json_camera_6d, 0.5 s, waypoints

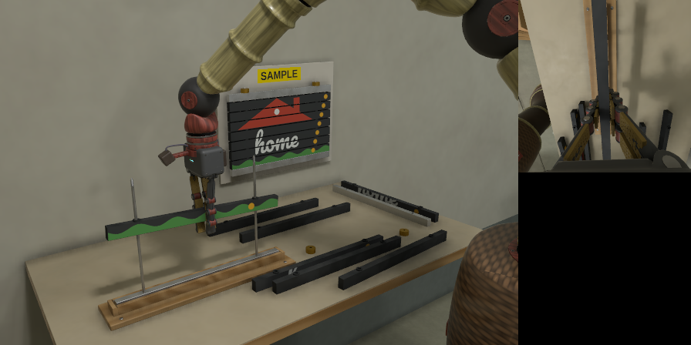R -112 113 1003, 3 95 30, -55 -24 80, 13. Base. Camera 538, -2 -96 -29
{"arm": {"position": [-0.112, 0.113, 1.003], "rotation": [-0.834, 0.192, -0.518, -0.551, -0.237, 0.800], "gripper": 0.013}, "base": [0.000, 0.000, 0.000]}

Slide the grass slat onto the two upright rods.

{"arm": {"position": [-0.115, 0.145, 1.015], "rotation": [-0.834, 0.187, -0.519, -0.551, -0.233, 0.801], "gripper": 0.000}, "base": [0.001, 0.001, 0.000]}
